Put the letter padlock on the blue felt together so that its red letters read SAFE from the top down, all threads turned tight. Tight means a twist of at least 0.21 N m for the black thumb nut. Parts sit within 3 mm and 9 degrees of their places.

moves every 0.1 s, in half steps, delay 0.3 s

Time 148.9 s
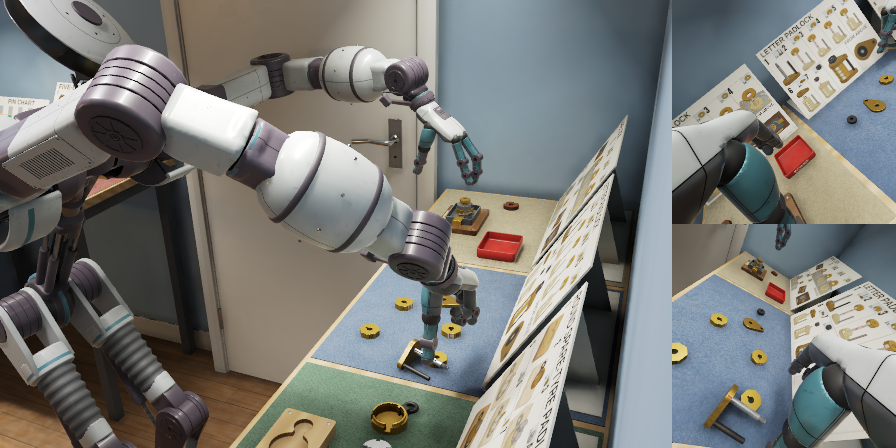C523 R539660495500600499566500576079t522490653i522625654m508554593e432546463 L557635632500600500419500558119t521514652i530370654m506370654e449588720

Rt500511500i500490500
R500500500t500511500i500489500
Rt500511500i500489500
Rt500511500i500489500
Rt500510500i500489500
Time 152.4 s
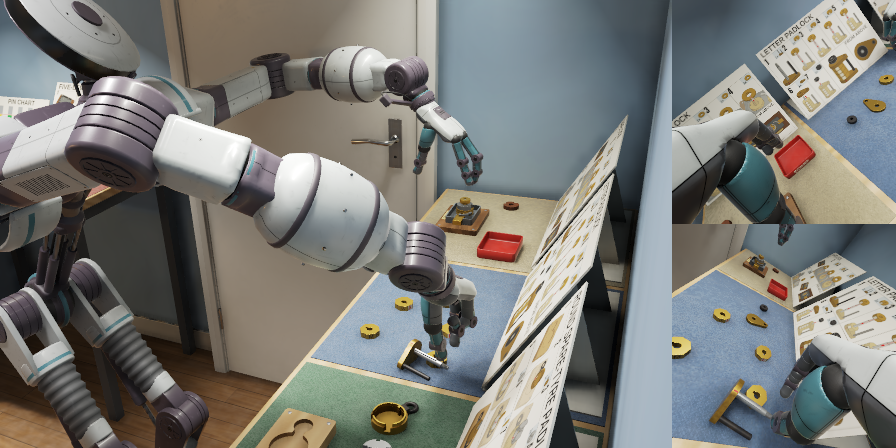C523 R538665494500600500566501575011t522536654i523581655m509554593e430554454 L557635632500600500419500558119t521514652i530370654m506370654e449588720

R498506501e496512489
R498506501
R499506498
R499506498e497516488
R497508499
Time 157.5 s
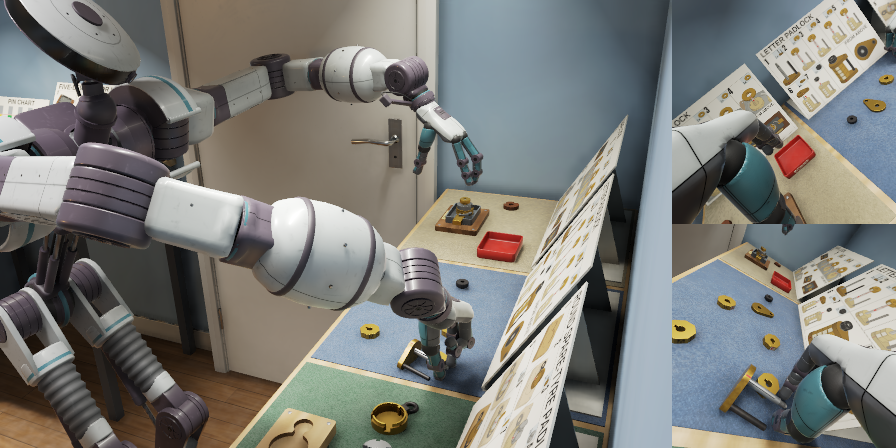C523 R537675494500600500566500575004t522541654i524576655m509554593e427571444 L557635632500600500419500558119t521514652i530370654m506370654e449589720

Rt499505499i500495500
Rt500501499i500497500
Rt501505498i501496498m500500499
Rt501510497i501492497m500500496
Rt501513496i502489496
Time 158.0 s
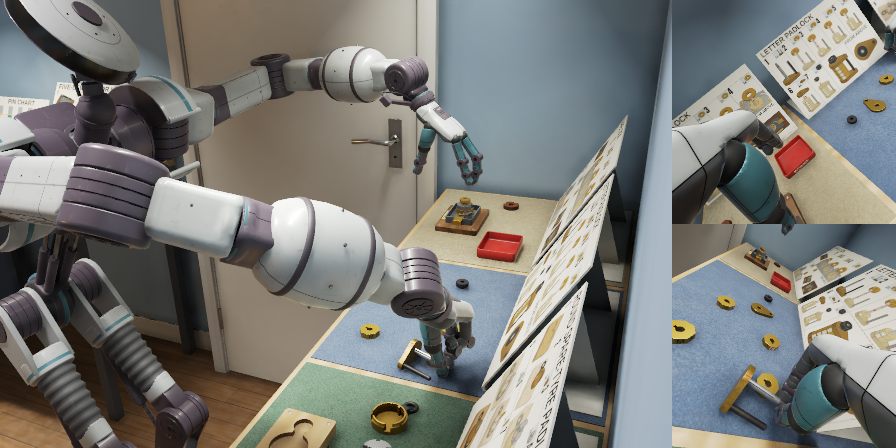C523 R537675494500600500566500575000t521546654i524571656m509554593e427571444 L557635632500600500419500558119t521514652i530370654m506370654e449589720

Rm500500496
Rm500500496
Rm500500496
Rm500500496
hold
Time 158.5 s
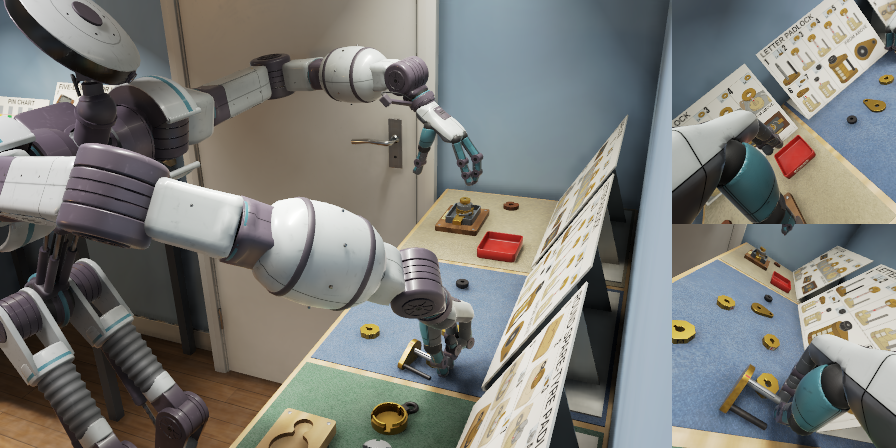C523 R537675494500600500566500575000t521548653i524570655m509555588e427571444 L557635632500600500419500558119t521514652i530370654m506370654e449589720

Rm500500496
hold
Rm500500496
hold
Rm500501498
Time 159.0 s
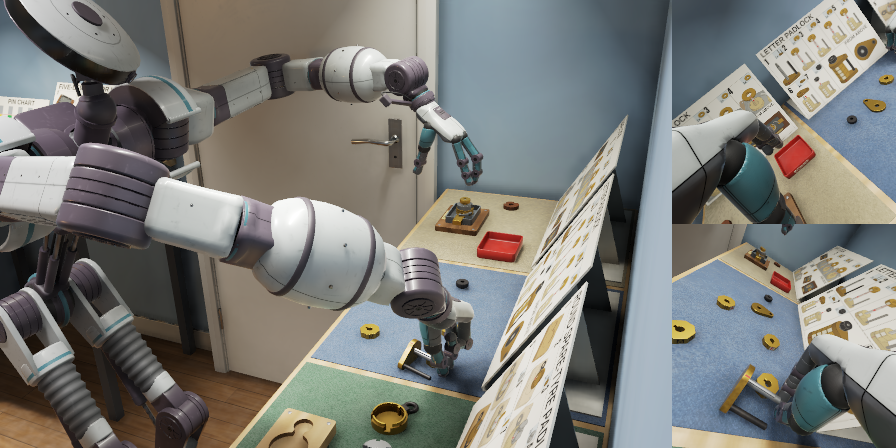C523 R537675494500600500566500575000t521548653i525570655m509555582e427571444 L557635632500600500419500558119t521514652i530370654m506370654e449589720

R500496500
R498492501
R498490501
R497488502
R495484503
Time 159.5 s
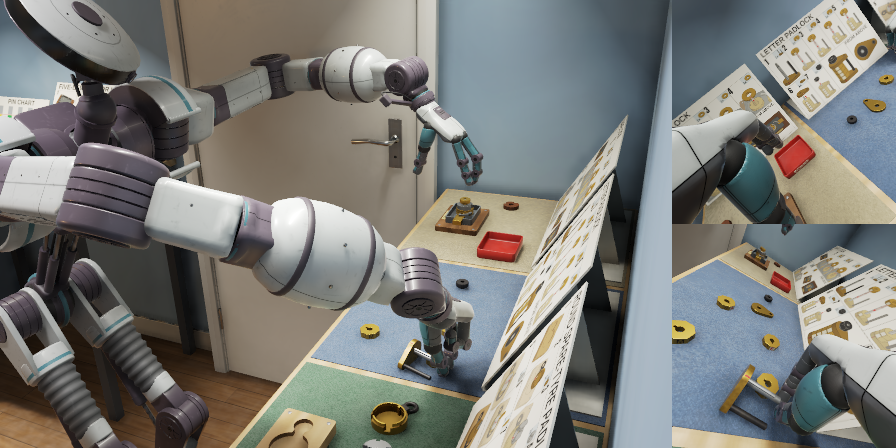C523 R537674494500600500566500575000t521548653i525570655m509556579e427570444 L557635632500600500419500558119t521514652i530370654m506370654e449589720

R494480506
R492480507
R491478508
R491478508
R490480511503500501500
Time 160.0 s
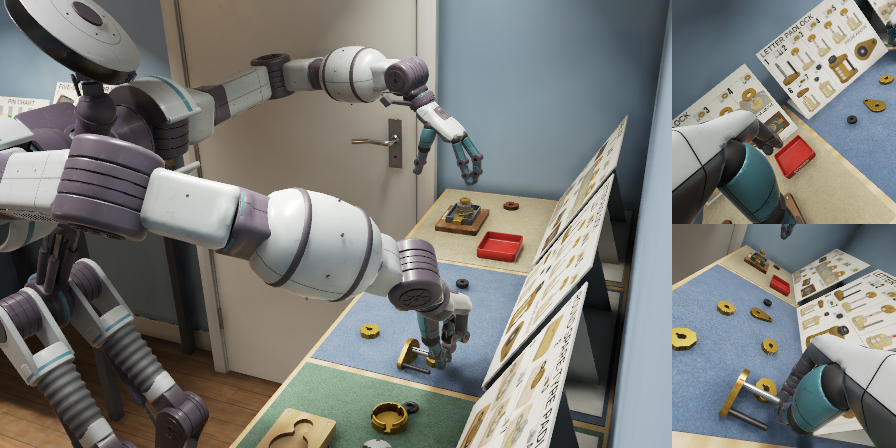C523 R536670495500600500567500575000t521548653i524570655m509556579e425566444 L557635632500600500419500558119t521514652i530370654m506370654e449589720

R488482512
R487482510
R487484510
R488486512
R490488511
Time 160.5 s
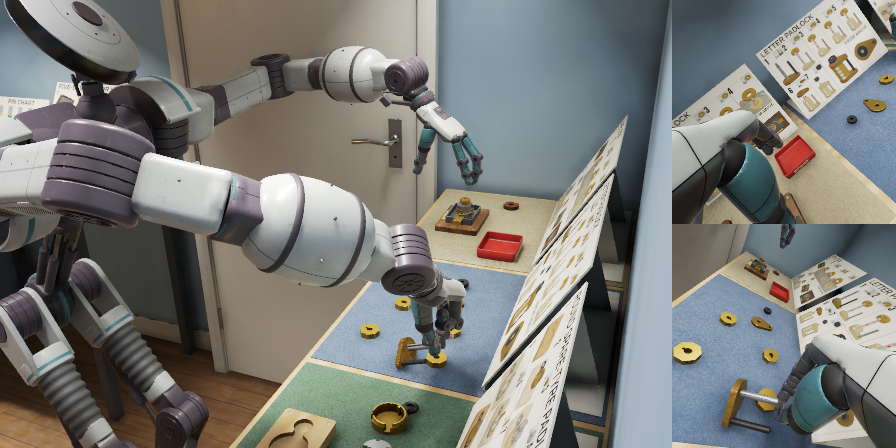C523 R533665498500600501567499575000t521548653i524570655m509556579e423561443 L557635632500600500419500558119t521514652i530370654m506370654e449589720

R492492507t502509497i502488496
R495496503
hold
hold
R496498505
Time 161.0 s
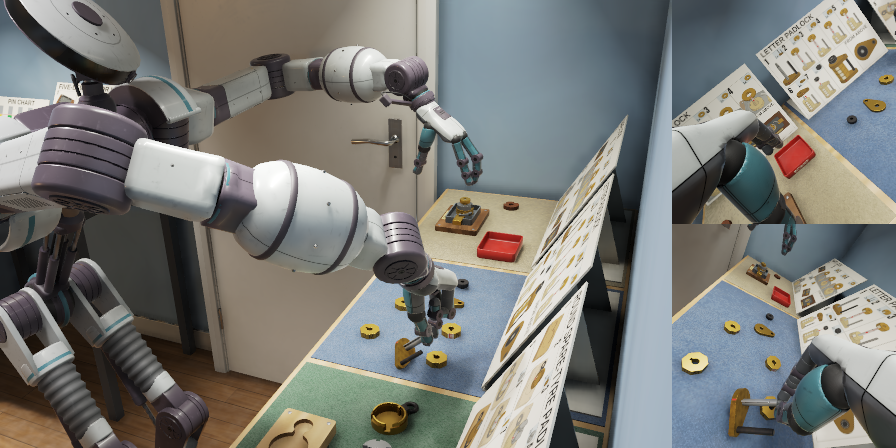C523 R530662500500600501567499575000t521548653i525570655m509556579e422558443 L557635632500600500419500558119t521514652i530370654m506370654e449589720

R491494508
R487492513
R483490515
R481492516
R483494515
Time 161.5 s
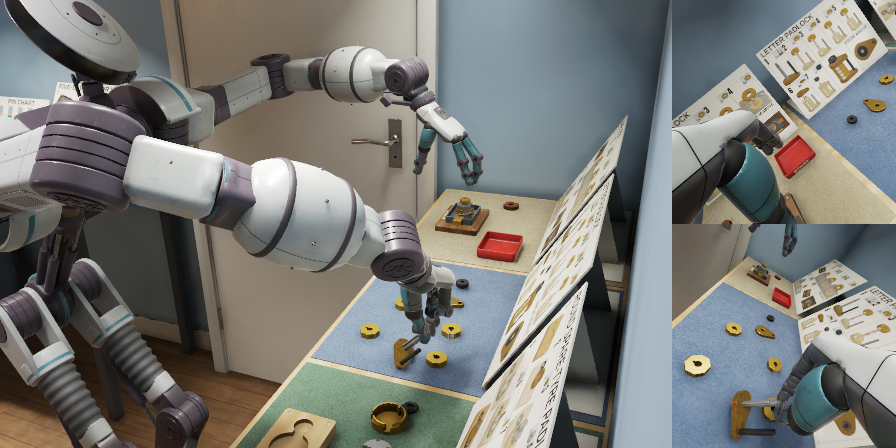C523 R529661501500600501567499574000t521548653i525570655m509556579e421556443 L557635632500600500419500558119t521514652i530370654m506370654e449589720

R483496515
R483496515
R481498516
R484498516
R486498515
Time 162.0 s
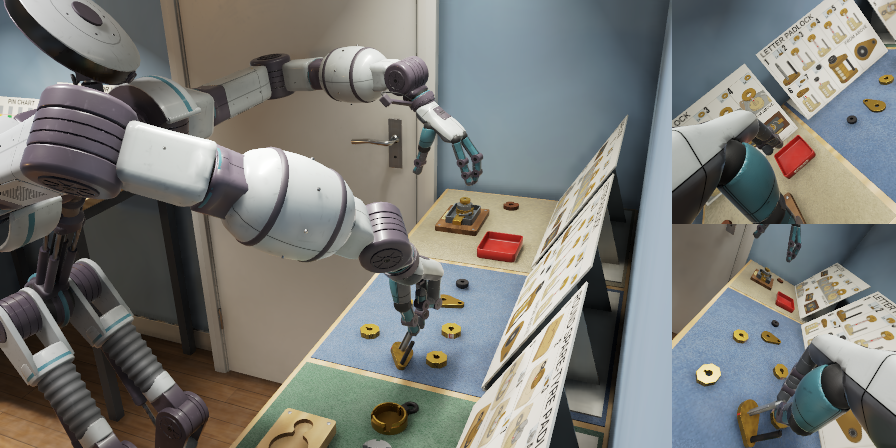C523 R524660506500600501567499575000t521548653i525569655m509556579e420552444 L557635632500600500419500558119t521514652i530370654m506370654e449589720

R488498512
R487500510
R491500508
hold
hold
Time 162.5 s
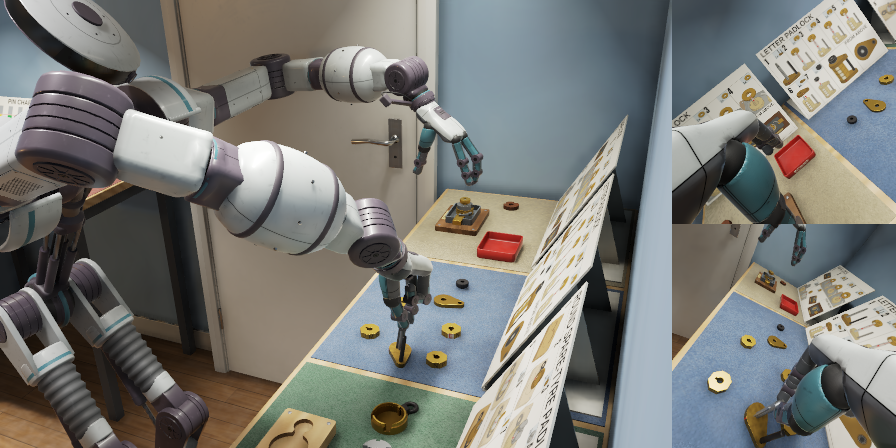C523 R520660509500600501567499574000t521548653i525569655m509556579e419549445 L557635632500600500419500558119t521514652i530370654m506370654e449589720

R498500501
hold
hold
Re497516488
Re493530476
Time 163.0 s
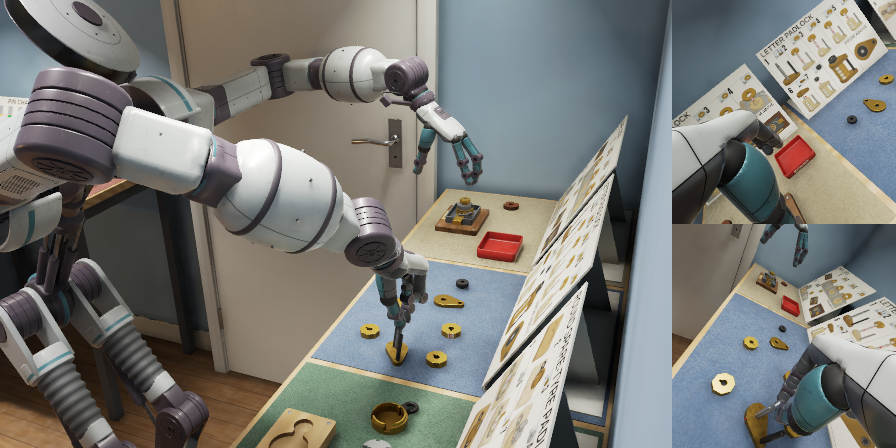C523 R519660510500600501567499574000t521548653i525569655m509556579e419548445 L557635632500600500419500558119t521514652i530370654m506370654e449589720

Re490536471
Re493542472
Re490542471
R499500498t503510497e490548471
Re491550473
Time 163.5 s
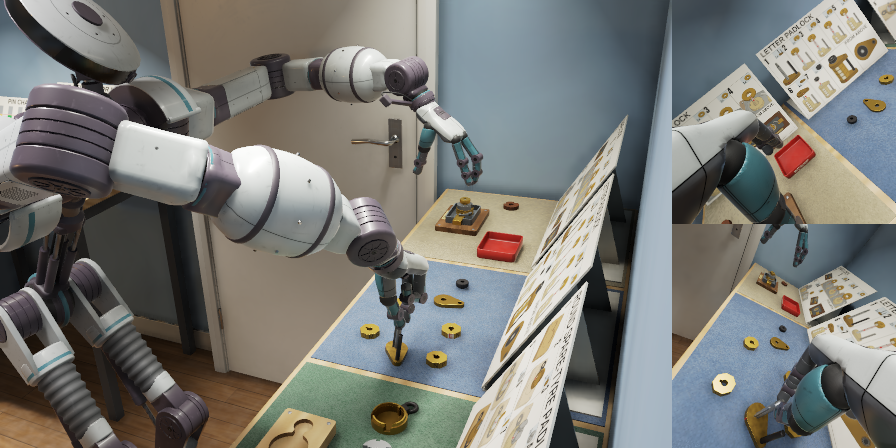C523 R519660510500600501567499575000t521548653i525569655m509556579e417555440 L557635632500600500419500558119t521514652i530370654m506370654e449588720

Re488552472
Re489556474
Re490560476
Re492560479 Le500498500
R499500498e492560482
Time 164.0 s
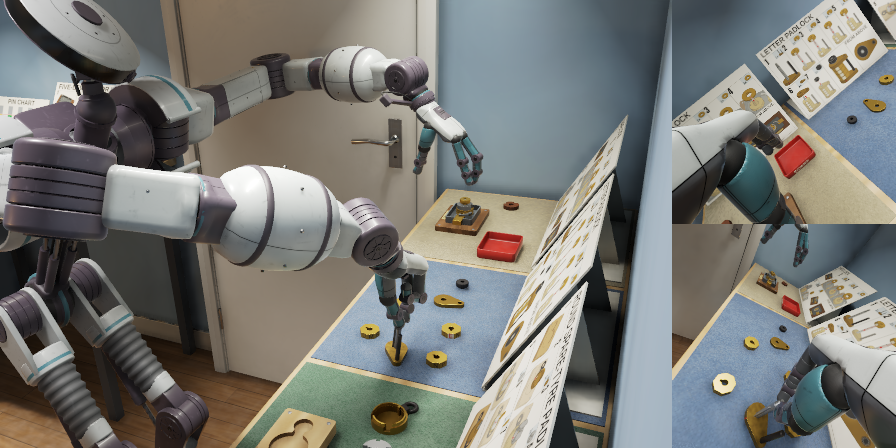C523 R519660510500600501567499575000t522548653i525569655m509556579e414569432 L557635632500600500419500558119t521514652i530370654m506370654e449588720

R499500498501500502500e493568484
R499500498e492568486
Re494572490
Re493570492
Re496572498
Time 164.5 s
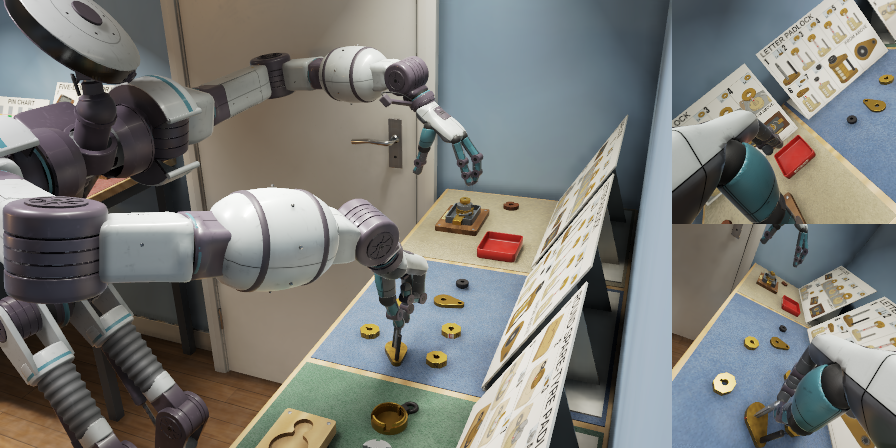C523 R519660510500600501566499575000t522548653i525569655m509556579e412586428 L557635632500600500419500558119t521514652i530370654m506370654e449588720

R500500500e496570500
R499504498t500508497i501493497e495572503
Rt498497501i499503501m499499514e497572507
Rt499500501i500500501
Rt499501501i500499501
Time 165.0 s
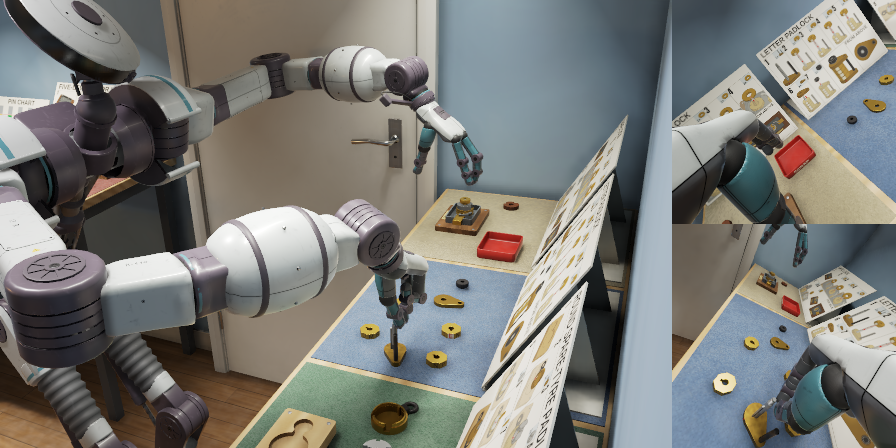C523 R519660510500600501566499575000t523551652i525566654m509556579e410605427 L557635632500600500419500558119t521514652i530370654m506370654e449588720

Ri500497501
Rt500503499i500497499
Rt501504498i501496498m500500499
Rt500498499i500502499
Rt500490500i499509500m501500500
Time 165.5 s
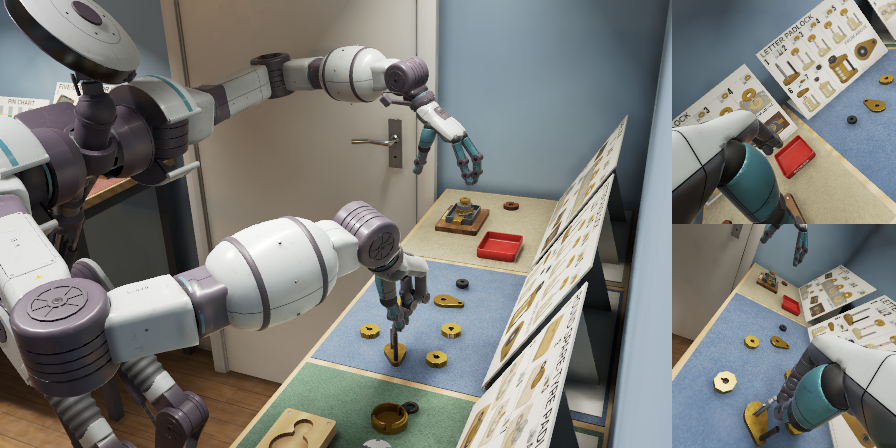C523 R519660510500600501566499575000t521550653i525568656m508555593e410610427 L557635632500600500419500558119t521514652i530370654m506370654e449588720

Rt500486500i498513500
Rt500488501m500500501
hold
hold
hold
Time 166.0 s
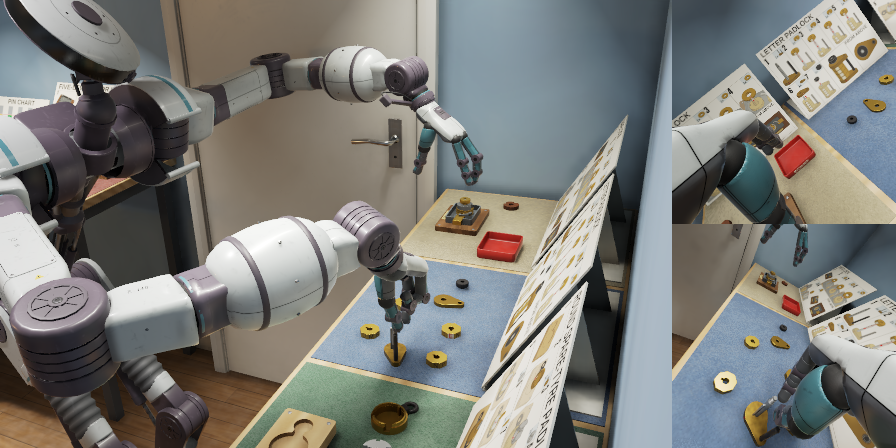C523 R519660510500600501566499575005t521540653i524577655m509555592e410610427 L557635632500600500419500558119t521514652i530370654m506370654e449588720

Rt500498500
hold
R499498498
R499494498t500497500
R500488500
R500480500
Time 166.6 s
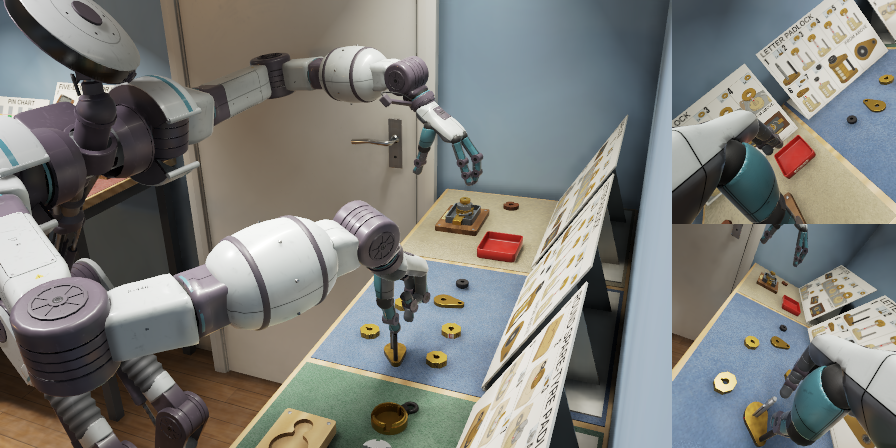C523 R519659510500600501566499575010t522536653i523580655m508555593e410610427 L557635632500600500419500558119t521514652i530370654m506370654e449588720

R499470503t500501500
R492464507
R488466512
R487474513
R488486512
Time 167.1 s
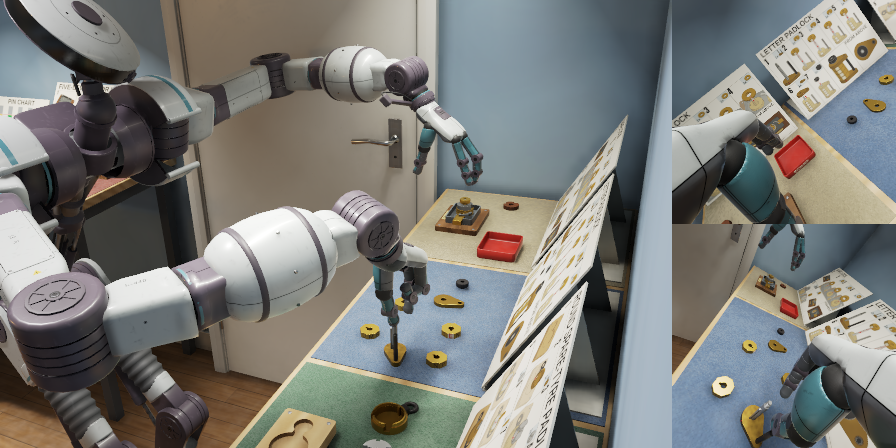C523 R519654510500600501566499575012t521535653i523580655m508555593e410607427 L557635632500600500419500558119t521514652i530370654m506370654e449588720

R492494507498500501500
hold
hold
hold
hold
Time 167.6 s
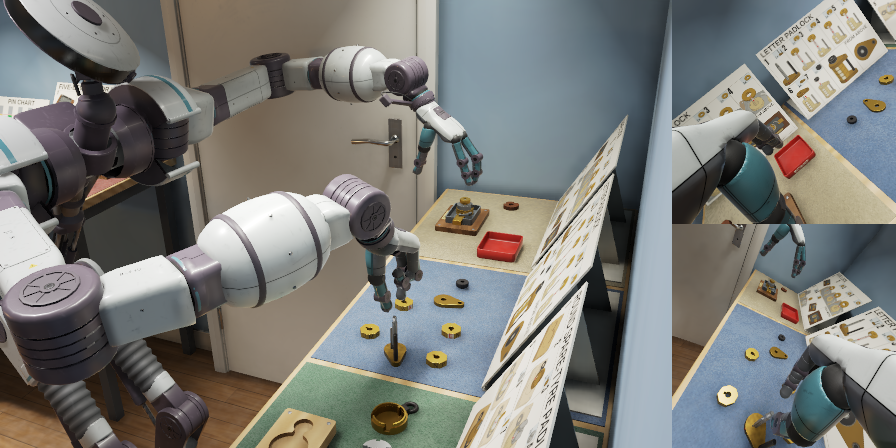C523 R516650512500600500566500575011t521536653i523580655m508555593e410605427 L557635632500600500419500558119t521514652i530370654m506370654e449588720

Li498500500m500512500
Li495500500m500541491
Li493500499m501566465
Li494500499m502558445
Lm500532456
Lm501510473
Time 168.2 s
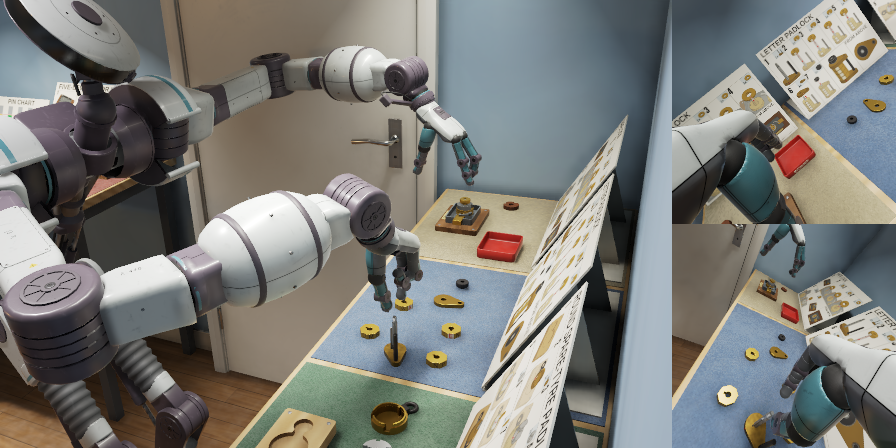C523 R516650512500600500566500575011t521536653i523580655m508555593e410605427 L557635632500600500419500558101t521514652i525371653m508413643e449588720

Lm501503491
Lm501501494
hold
hold
hold
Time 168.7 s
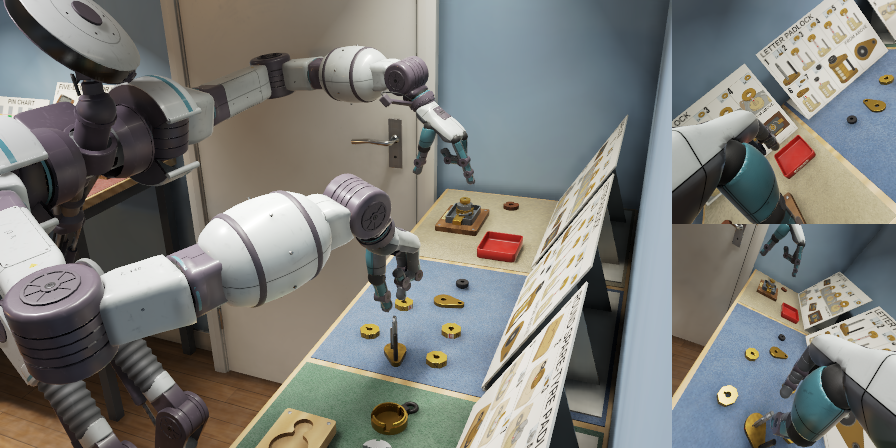C523 R516650512500600500566500575011t521536653i523580655m508555593e410605427 L557635632500600500419500558085t522514652i522371653m509446593e449588720

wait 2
R489496474 L496506474500498500500t500498501i500510502
R479492445 L492516444500494500500t500494501i500513502
R467488410 L487524408500482500500t500491501i500514501
R459486387 L485530385500470500500t500489501i500511500
R454482376e416492452 L484534372502460499500t500489501i500511500
R451480375e413492456 L485534369501454497500i500511497
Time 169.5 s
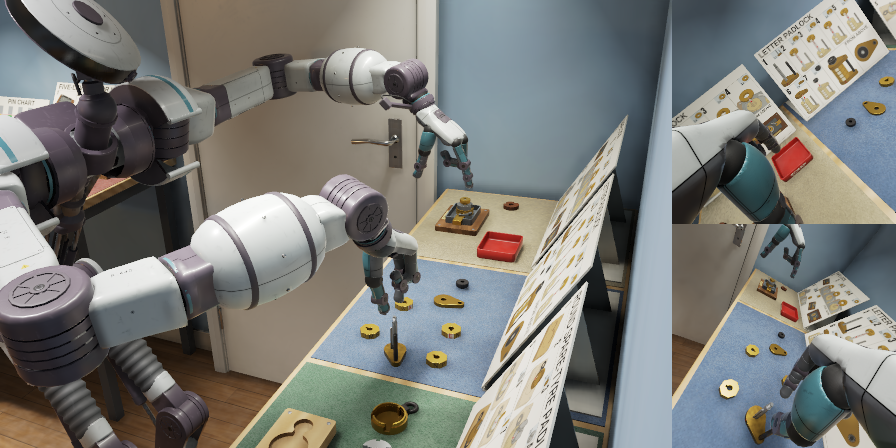C523 R513649505500600500566500575011t521536653i523580655m508555593e403605422 L556637625500600500416500555077t522511652i522382654m509446593e454589718

R454480379500502500500e420494464 L484536368501450497500t499496499i500511492
R458482386e426492469 L482536369501450497500t500494499i502510486
R466486408 L484536368501452497500t500491500i501504492e615542380
R476490435 L484536368501452497500t500491498i501503492e612542364
R488496468 L484536368503450498500t500491493i501503494e607544348
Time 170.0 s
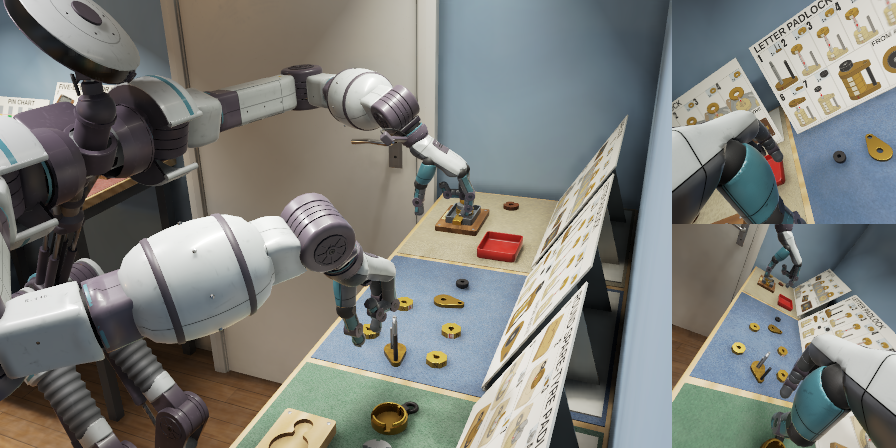C523 R501644473501600500567499574011t521536653i523580655m508555593e381603411 L551646591500600499402500518053t521497654i522401649m509446593e480598699

L482540369503450498500t502489485e596548333
R503500501 L484544368502452499500t502490484i500500499e581548326
L483548370502454499500t501490496i501505498m500500498e564548325
L482554380504458500500t499503503i500500499m500500499e549524336
L483558394504468500500t500500496e537488355
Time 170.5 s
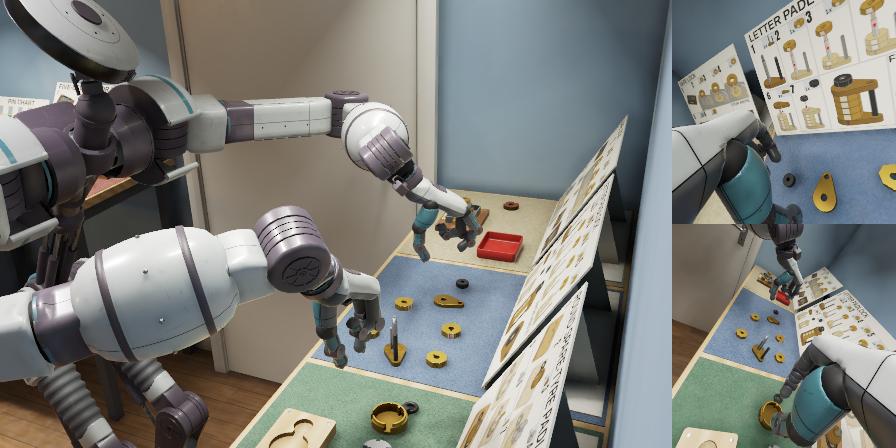C523 R497642461500600500567500574011t521536653i523580655m508555593e376603409 L547657552501600499405501469032t523479640i524407636m509446593e505610659

L490554424502482499500m500500501e523472402
L494546459501492497500e511480444
L499530487e504490479
hold
hold
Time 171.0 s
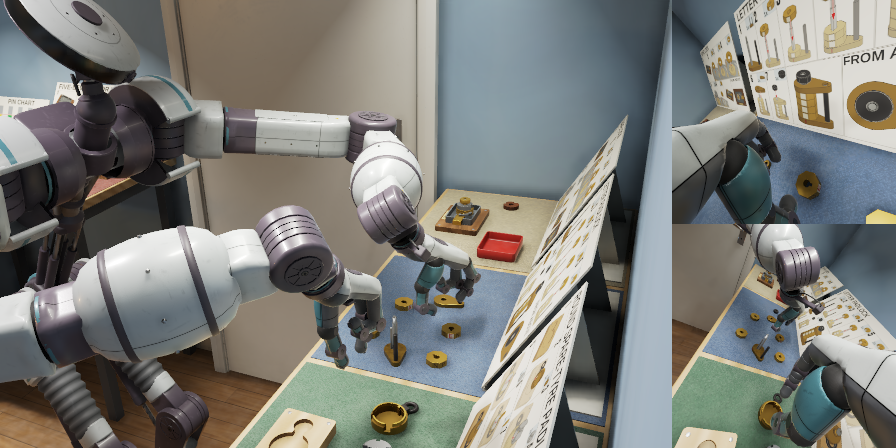C523 R497642461500600500567500574011t521536653i523580655m508555593e376603409 L543671529501600501416502446030t524477635i524407635m509446592e514610628

hold
R499500498 L499500498
hold
L499500498
R500498500 L499502498
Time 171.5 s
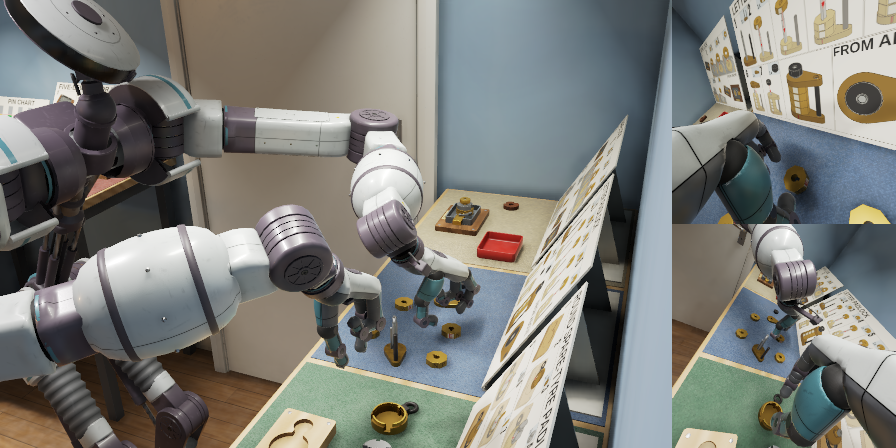C523 R497642461500600500567500574011t521536653i523580655m508555593e376603409 L544673528502600501416502446030t524477634i524407635m509446593e514609627

hold
hold
hold
L502502499
L504506500
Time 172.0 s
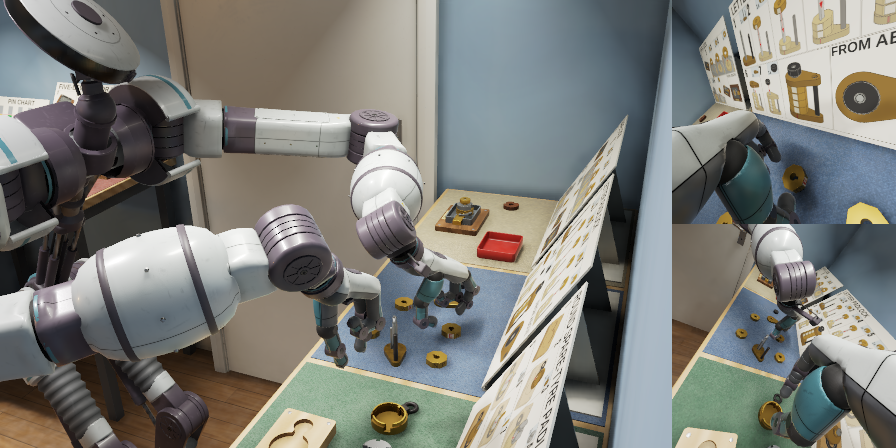C523 R497642461500600500567500574011t521536653i523580655m508555593e376603409 L543673528502600501416502446030t524477634i524407635m509446593e514609627

L505510501
L505510501499500503500
L504510500
L504510500
L504510500
L504510500
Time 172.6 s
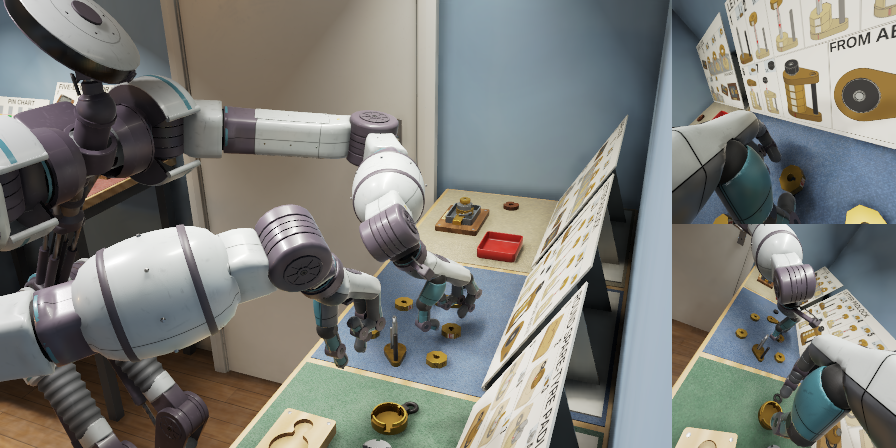C523 R497642461500600500567500574011t521536653i523580655m508555593e376603409 L545675528501600501416501446030t524477634i524407635m509446593e514610627

L504510500
L503510501
L500510500
L500510500
L500510500
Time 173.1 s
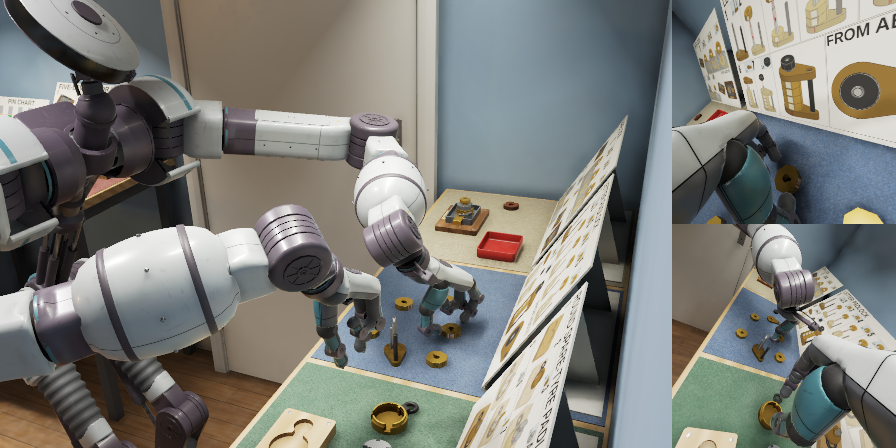C523 R497642461500600500567500574011t521536653i523580655m508555593e376603409 L546678528501600501416501446030t524477634i524407635m509446593e514612626

L500510500
L500510500
L500510500
L500500500t501500500
Li500500501
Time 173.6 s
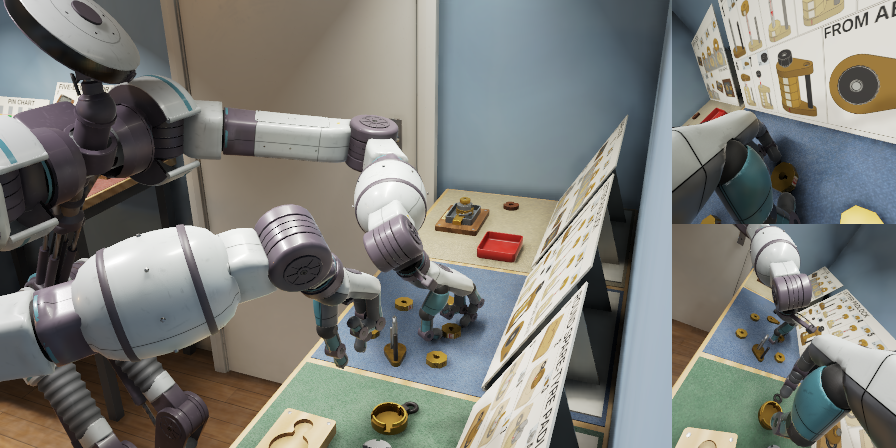C523 R496641461500600500567500574011t521536653i523580655m508555593e376603409 L545680528501600501416501446030t523477634i524407635m509446593e513613626

hold
hold
hold
hold
L499502498
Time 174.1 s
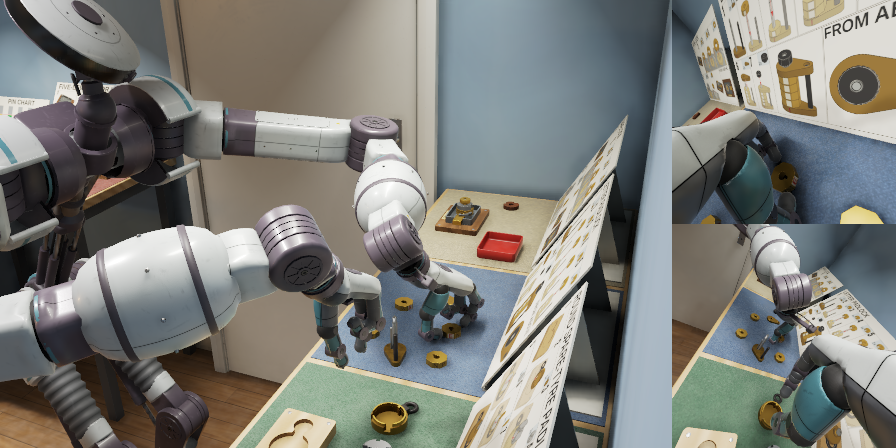C523 R496641461500600500567500574011t521536653i523580655m508555593e376603409 L545680528501600501416501446030t524477634i524407636m509446593e513613626

L498502497t500498499i500502499
L498502497t500495499i501505499
Lt500492499i501508499
Lt500490500i501510500
Lt500490500i501511500
Lt500498500i500502500
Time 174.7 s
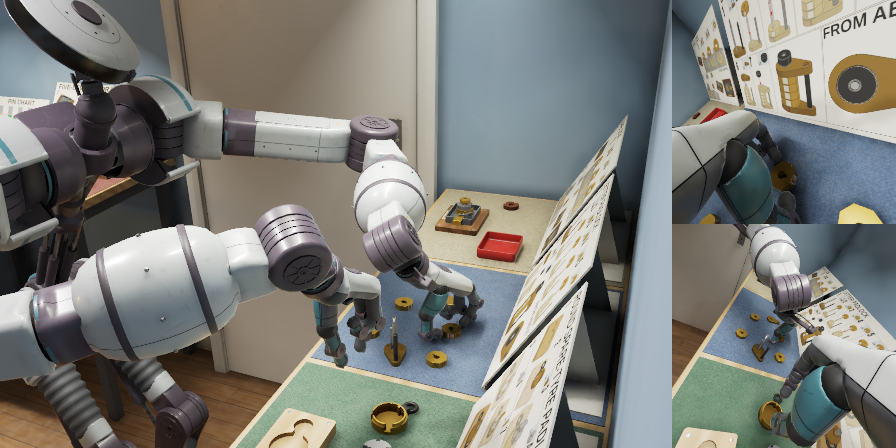C523 R497642461500600500567500574011t521536653i523580655m508555593e376603409 L545680527501600501416501446025t524474633i525410635m509446593e513613626

Lt500501498i500503498m500500498
Lt501496497i501507496m500501496
L500498500499502498500t501492497i502510496
L500478500499506498500i501508497m500500496
L500454500500514500500t501489497i502511497m500500496
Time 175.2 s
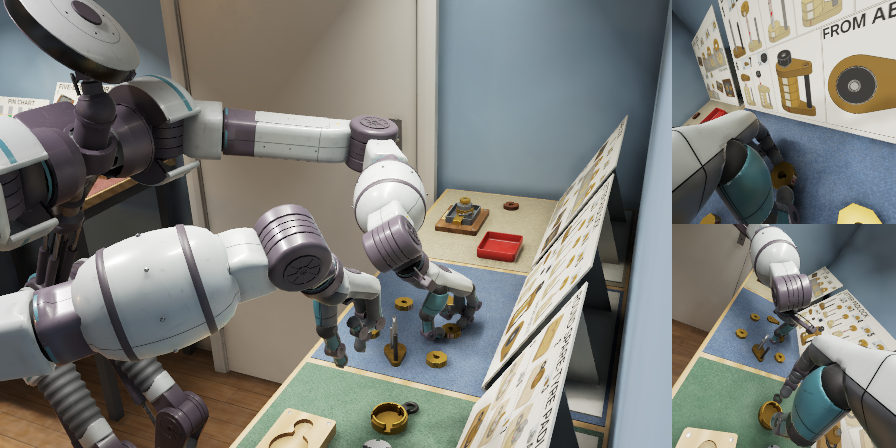C523 R497642461500600500567500574011t521536653i523580655m508555593e376603409 L545680527501600501416501446018t524470633i526417635m509446591e513613626

L496436498500538500500m500500496e500460539
L491428496500566500500m500500496e495450566
L481426495500584500500m500500496e489450583
L469430491499590503500e484458586
L452452482499592503500m500500496e481474581
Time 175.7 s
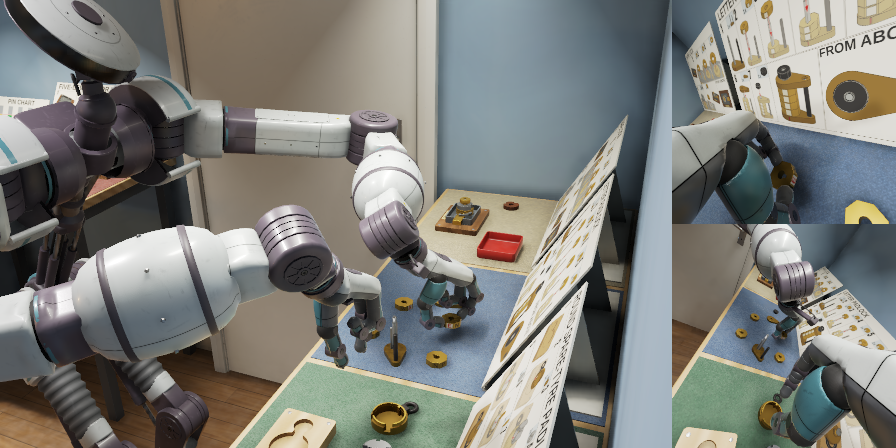C523 R497642461500600500567500574011t521536653i523580655m508555593e376603409 L545670527502600501406502465016t525468633i526417635m509446585e513606634

L438474474498592501500e481484565
L433496473498588501500e483494557
L435504473497578502500m500498499e486500539
L445508477498556504500
L458506481498532504500
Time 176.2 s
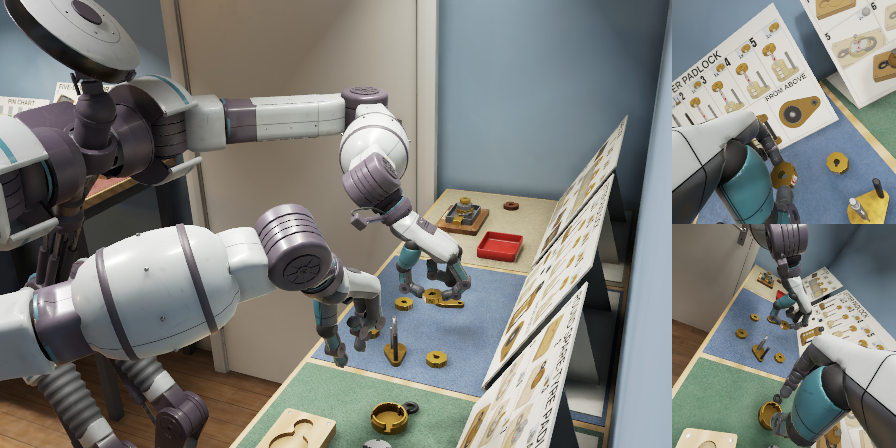C523 R496641461500600500567500574011t521536653i523580655m508555593e376603409 L533658522502600501411502545016t525468633i526417635m509446580e509599652

L475504489497514502500
L491502496
hold
hold
hold
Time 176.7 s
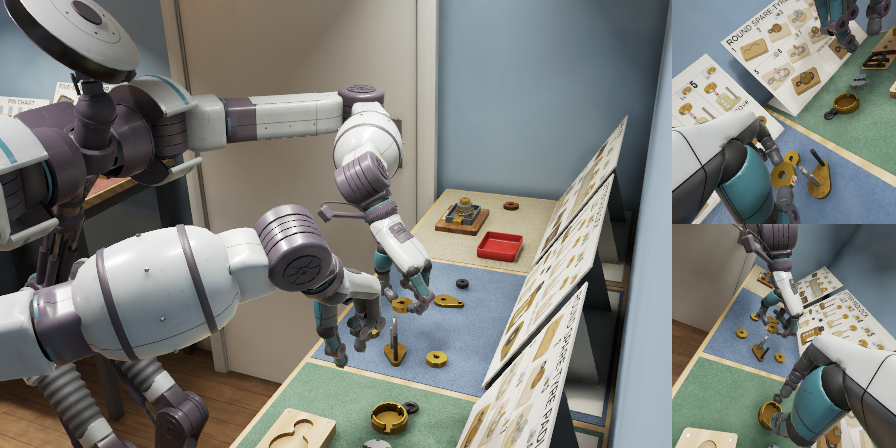C523 R497642461500600500567500574011t521536653i523580655m508555593e376603409 L522659517502600498433502574017t525468633i526417635m509444579e508600654

hold
hold
L501500502
hold
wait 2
L498498497
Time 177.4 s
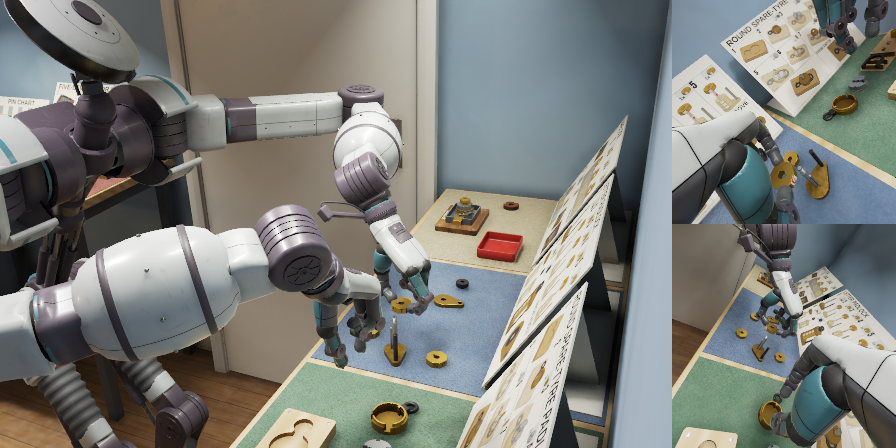C523 R497642461500600500567500574011t521536653i523580655m508555593e376603409 L522659518501600498432502574017t525468633i526417635m509444579e508600655

L494500494
L493500492
L492500491
L494500490
L494500490
L494500490500498500500
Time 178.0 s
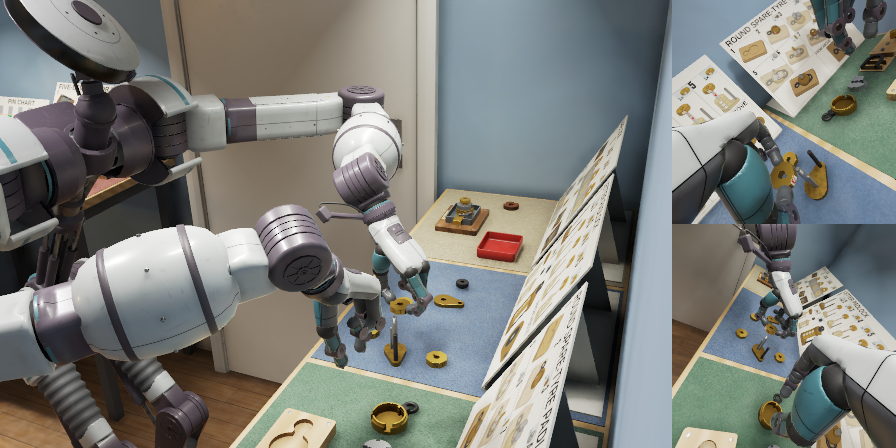C523 R497642461500600500567500574011t521536653i523580655m508555593e376603409 L521659517501600498432502574017t525468633i526417635m509444579e509600653

L492500491
L492500491
L494500490
L495502491
L498506497
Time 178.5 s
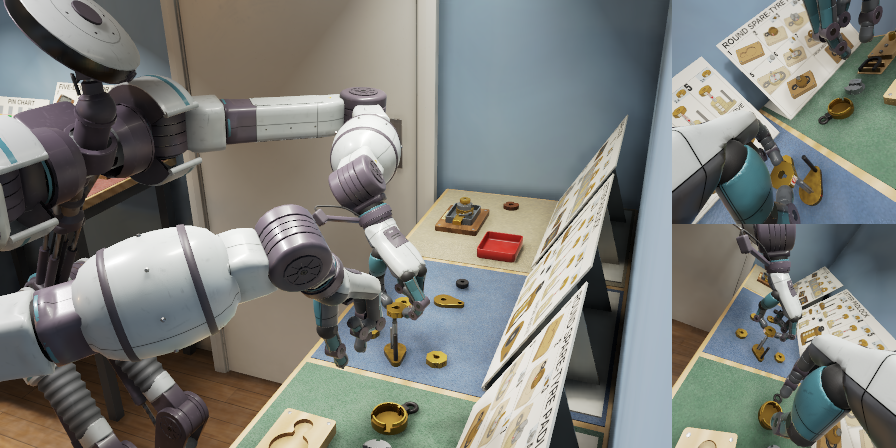C523 R497642461500600500567500574011t521536653i523580655m508555593e376603409 L519659514501600498432502573017t525468633i526417635m509444579e509601650

L500510500
L500512500e501496497
L498512501e500498500
L498510501
L500510500
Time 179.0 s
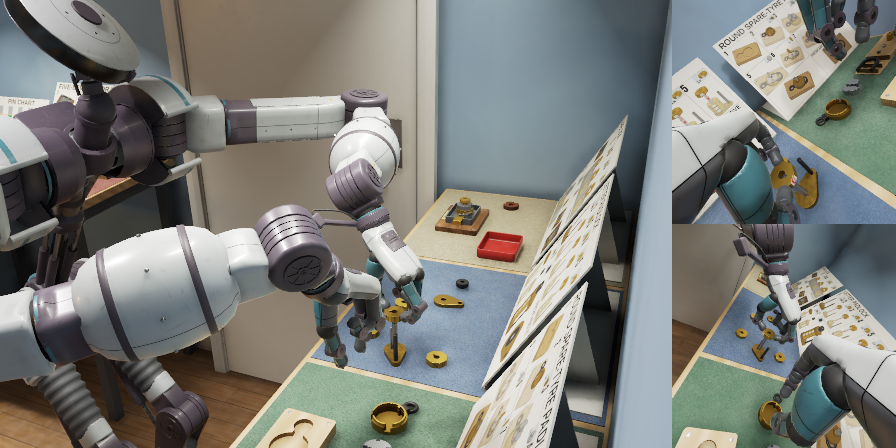C523 R497642461500600500567500574011t521536653i523580655m508555593e376603409 L518661513501600498432502573017t525468633i526417635m509444579e510601649

L500512500
L500512500
L500512500
L500510500
L500510500
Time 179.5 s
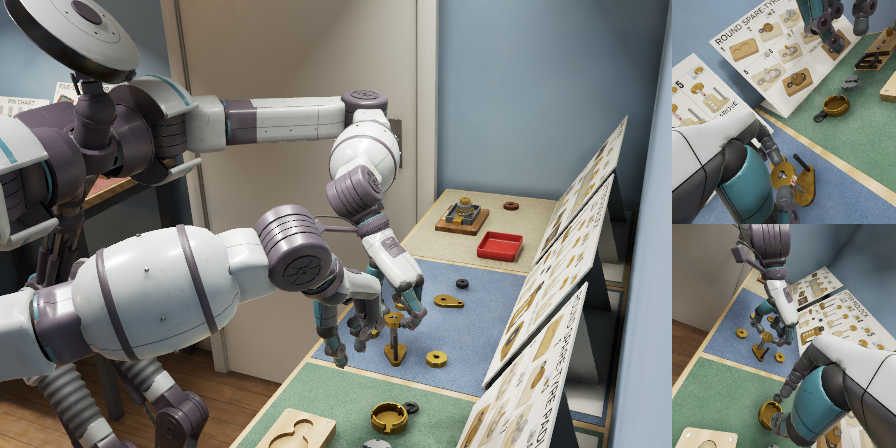C523 R497642461500600500567500574011t521536653i523580655m508555593e376603409 L518664513501600498432502573017t525468633i526417635m509444579e510602649

L500510500
L500510500
L500510500
L500512500
L500512500
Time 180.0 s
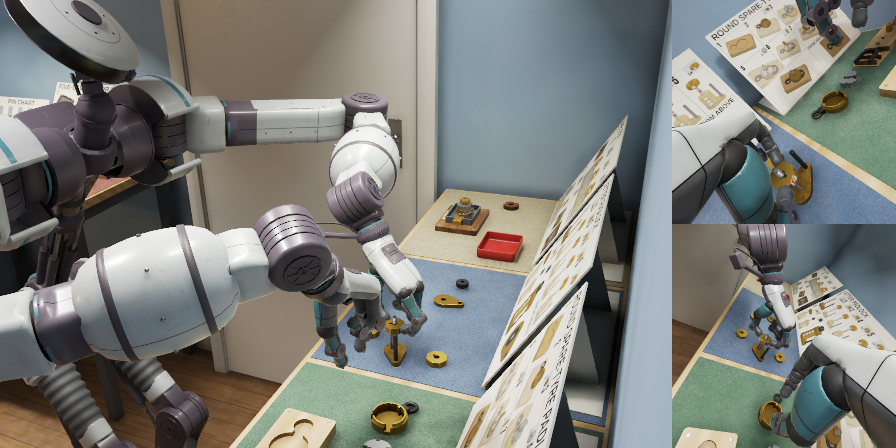C523 R497642461500600500567500574011t521536653i523580655m508555593e376603409 L518667513501600498432502573017t525468633i526417635m509444579e510604649

L500512500
L500510500
L498510501
L500510500
L500512500
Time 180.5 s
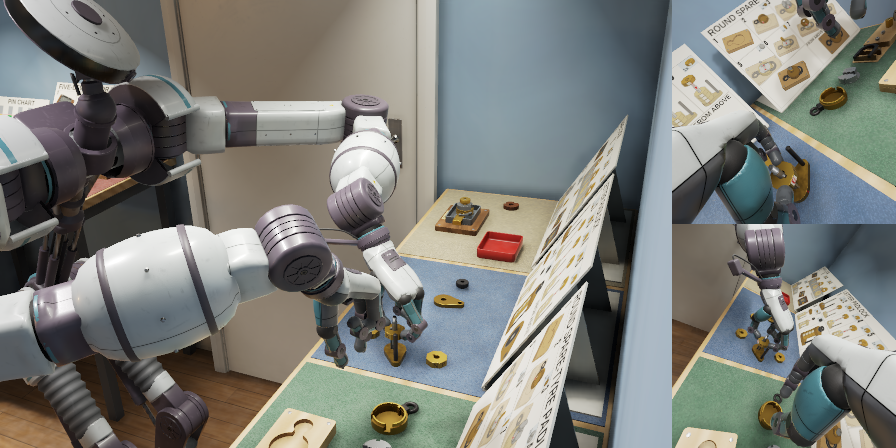C523 R497642461500600500567500574011t521536653i523580655m508555593e376603409 L518671513501600498432502573017t525468633i526417635m509444579e510606648

L500512500
L500510500
L500510500e501498497
L500512500
L500512500
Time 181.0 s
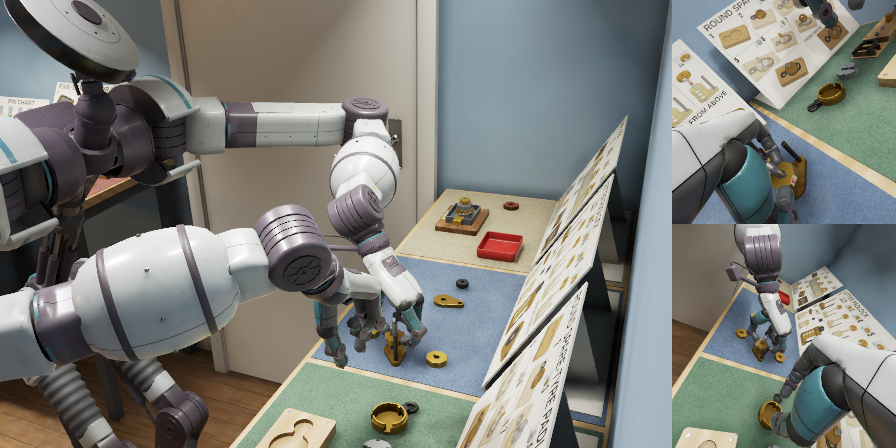C523 R497642461500600500567500574011t521536653i523580655m508555593e376603409 L518674513501600498432502573017t525468633i526417635m509444579e509607648

L500512500
L500510500
L500510500
L500510500
L500510500
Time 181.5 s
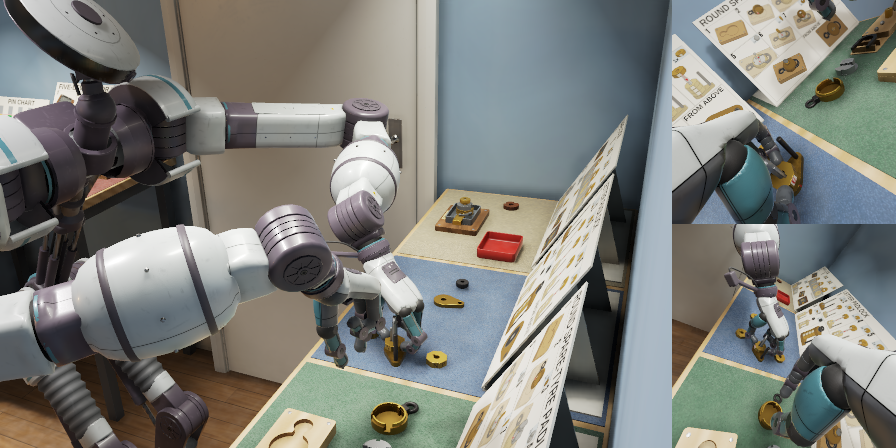C523 R497642461500600500567500574011t521536653i523580655m508555593e376603409 L518677513501600498432502573017t525468633i526417635m509444579e509608648

L500500500
hold
L500500500
hold
hold
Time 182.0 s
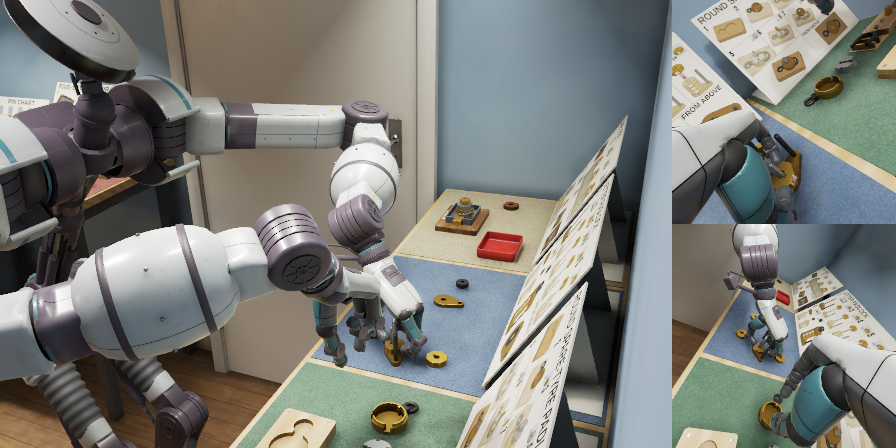C523 R496641461500600500567500574011t521536653i523580655m508555593e376603409 L518678513501600498432502573017t525468633i526417635m509444579e509609648

hold
Lt501494498i501507497
Lt500499500i500501500
Lt500501500i500499500
hold
Lt500501500
Lt500502500i500499500
Lt500505501i499496500
Lt500508500i499492500m500501506
Lt500505499i499492499m500502509
Lt500501499i499495499m500502509
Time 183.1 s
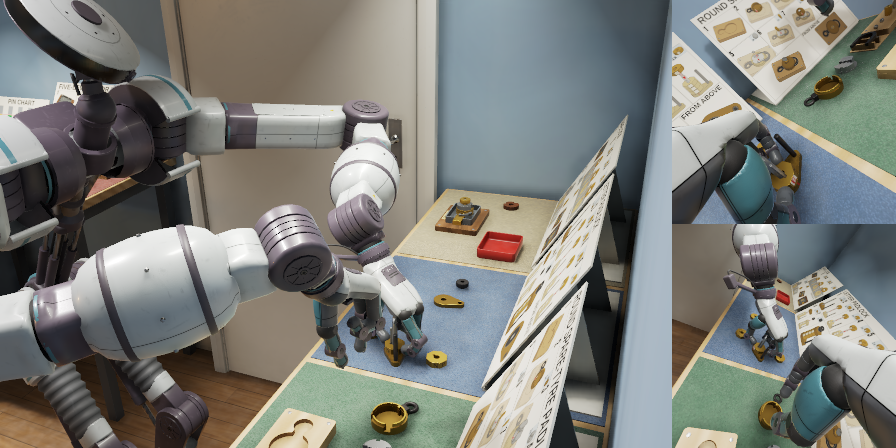C523 R497642461500600500567500574011t521536653i523580655m508555593e376603409 L518678513501600498432502573021t524471634i526414636m509444579e509609648

Li500500499m500500507
Li500502500m500500505
L500490500
L500466500m500500502
L500438500
